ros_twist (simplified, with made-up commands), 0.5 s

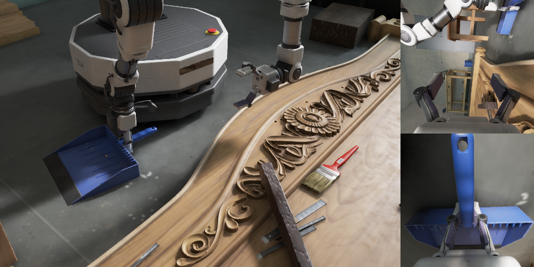R 279 -289 27, -1 -6 -100, 100 -10 0, 20. L 485 -19 217, -1 -100 2, -3 -2 -100, 96. Camera 1189 -720 777, -63 51 -58, 63 78 -1

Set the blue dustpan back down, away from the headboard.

right_twist: {linear: {x: 0.001, y: 0.000, z: -0.002}, angular: {x: 0.01, y: 0.00, z: 0.00}}
right_gripper: {position: 0.096}
left_twist: {linear: {x: 0.000, y: 0.000, z: 0.000}, angular: {x: 0.00, y: 0.00, z: 0.00}}
left_gripper: {position: 0.096}
